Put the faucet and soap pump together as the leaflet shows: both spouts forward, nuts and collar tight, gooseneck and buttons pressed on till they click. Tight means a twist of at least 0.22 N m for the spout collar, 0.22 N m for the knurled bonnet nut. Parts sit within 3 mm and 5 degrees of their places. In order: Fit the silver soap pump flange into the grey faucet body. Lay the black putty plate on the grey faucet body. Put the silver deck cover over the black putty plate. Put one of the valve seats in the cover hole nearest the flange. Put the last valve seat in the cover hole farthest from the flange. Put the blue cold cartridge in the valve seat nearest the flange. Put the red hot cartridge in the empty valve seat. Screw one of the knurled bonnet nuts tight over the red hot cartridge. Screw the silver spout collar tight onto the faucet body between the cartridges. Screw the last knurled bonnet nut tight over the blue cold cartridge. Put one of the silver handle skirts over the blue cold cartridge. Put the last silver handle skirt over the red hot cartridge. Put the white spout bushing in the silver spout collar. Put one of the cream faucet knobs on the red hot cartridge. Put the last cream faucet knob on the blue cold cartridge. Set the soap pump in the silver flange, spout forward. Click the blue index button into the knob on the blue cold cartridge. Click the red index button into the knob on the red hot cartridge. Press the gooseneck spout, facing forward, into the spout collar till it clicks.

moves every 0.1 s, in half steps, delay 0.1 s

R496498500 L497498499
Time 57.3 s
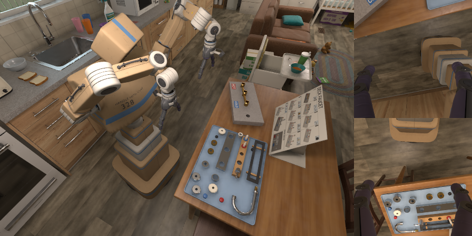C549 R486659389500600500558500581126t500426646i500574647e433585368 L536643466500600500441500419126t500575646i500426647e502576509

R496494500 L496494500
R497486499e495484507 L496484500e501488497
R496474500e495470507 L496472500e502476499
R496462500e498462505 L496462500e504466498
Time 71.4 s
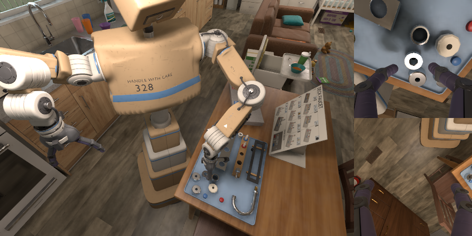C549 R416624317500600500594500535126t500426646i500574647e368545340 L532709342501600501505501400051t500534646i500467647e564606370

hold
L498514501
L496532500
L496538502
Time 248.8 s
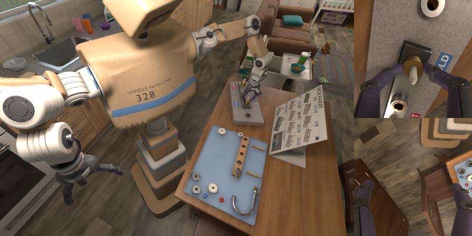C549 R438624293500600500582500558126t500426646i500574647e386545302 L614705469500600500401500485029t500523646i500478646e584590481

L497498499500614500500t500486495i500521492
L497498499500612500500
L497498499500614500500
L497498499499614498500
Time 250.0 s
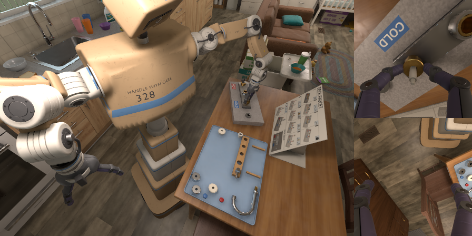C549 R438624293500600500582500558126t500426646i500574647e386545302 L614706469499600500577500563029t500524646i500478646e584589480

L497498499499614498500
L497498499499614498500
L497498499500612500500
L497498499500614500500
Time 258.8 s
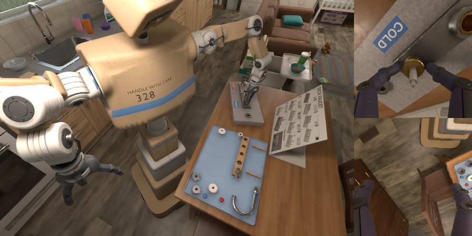C549 R438624293500600500582500558126t500426646i500574647e386545302 L614707468500600500565500576042t500530646i500471647e585589478

L498496501500386500500
L497496499500388500500
Re502500499 L497496499500388500500e495506504
L496496502500388500500
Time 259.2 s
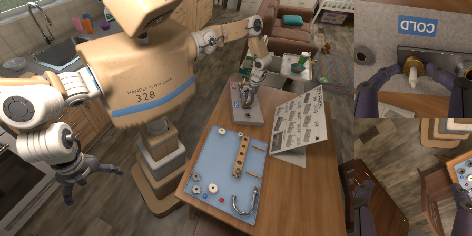C549 R438624293500600500582500558126t500426646i500574647e386545302 L614707468500600500486500599042t500530646i500471647e585589478

L498496501500384500500
L496498502500388500500
L497498499500388500500
L498496501500388500500t500496500i500506499
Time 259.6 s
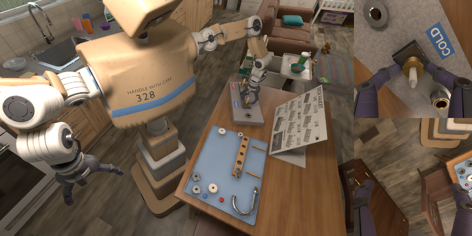C549 R438624293500600500582500558126t500426646i500574647e386545302 L614707468500600500415500553042t500530646i500471647e585590479

L498496501499388498500
L498496501499394498500t500496501i500506500
L498496501500434500500t500496500i500504500
L497496499500476500500t500495499i500508498
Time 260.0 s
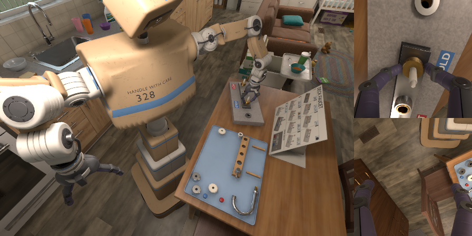C549 R438624293500600500582500558126t500426646i500574647e386545302 L614707469500600500402500478034t500526646i500475647e585589479

Lt500485494i500523491
Lt500477490i500535483
L496498502500508500500t500480492i500531486
L496496500500548500500t500480492i500532486
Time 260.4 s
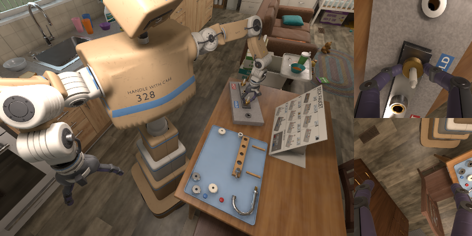C549 R439624293500600500582500558126t500426646i500574647e386545302 L614707468500600500403500475029t500523645i500477646e585590479

L496496500500590500500i500531487
L496496500500608500500
L498496501500612500500t500481493
L498496501500612500500
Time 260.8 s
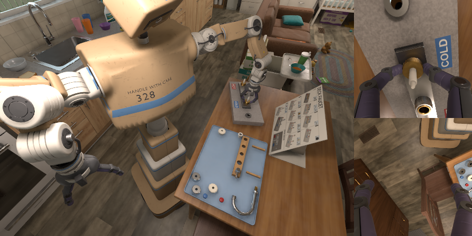C549 R438624293500600500582500558126t500426646i500574647e386545302 L614707468500600500408500540029t500523645i500477646e585589479

L498496501500612500500
L498496501500614500500i500529488
L498496501500612500500
L498496501500612500500t500481493i500528488
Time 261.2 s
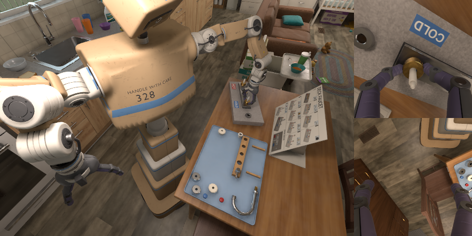C549 R438624293500600500582500558126t500426646i500574647e386545302 L614707468499600500469500595029t500523645i500478646e585590479

L498496501499614498500
L498496501499612498500i500528489
L499496498500614500500
L499496498500614500500
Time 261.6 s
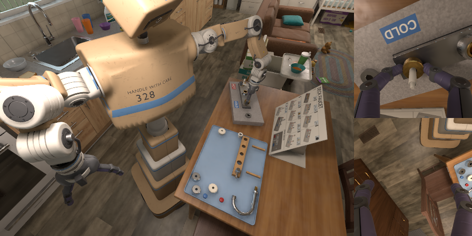C549 R438624293500600500582500558126t500426646i500574647e386545302 L614707469500600500552500586029t500523645i500477646e585589479

L497496499500612500500
L497496499500612500500t500482494i500527489
L497496499500612500500
L497496499500612500500
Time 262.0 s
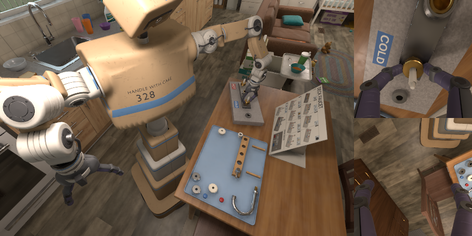C549 R439624293500600500582500558126t500426646i500574647e386545302 L614707469499600500598500518029t500523645i500477646e585589478

L497496499500612500500t500483494i500526490
L497496499500614500500i500525490
L497496499499614498500t500484494
L497496499499612498500
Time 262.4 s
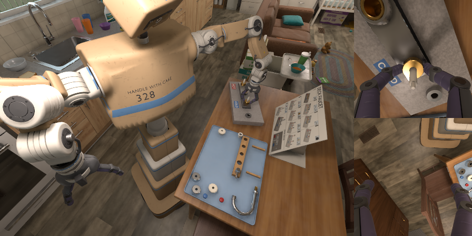C549 R439624293500600500582500558126t500426646i500574647e386545302 L614707469500600501578501437029t500523646i500477646e585589478

L496496497500612500500
L496496497500614500500
L497496499500612500500t500488496i500519493
L497496499500610500500t500496499i500507498
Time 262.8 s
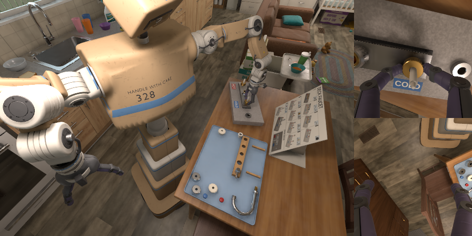C549 R439624293500600500582500558126t500426646i500574647e386545302 L614707469501600500504500400029t500523645i500477646e585589478

L495496498500606500500t500501500i500499500
L496496500500566500500t500503500i500497500
L496498502500520500500t500505500i500497500
L498498501500458500500
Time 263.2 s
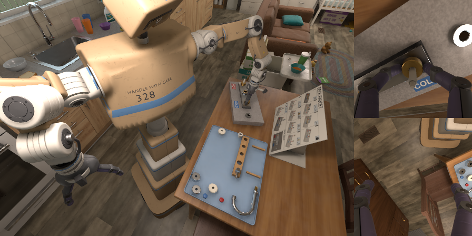C549 R438624293500600500582500558126t500426646i500574647e386545302 L614707468501600500446501416035t500526646i500474647e585589478

L498498501500408500500
L498496501500388500500t500501500i500498500
L496496502500384500500t500501500
L496496502500384500500
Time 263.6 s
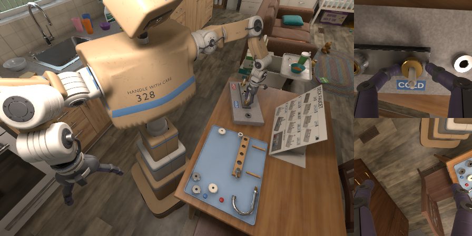C549 R438624293500600500582500558126t500426646i500574647e386545302 L614707468500600500509500400040t500529646i500472647e585589478

L496498502500382500500
L498498501500384500500
L498496501499386498500
L498496501500384500500
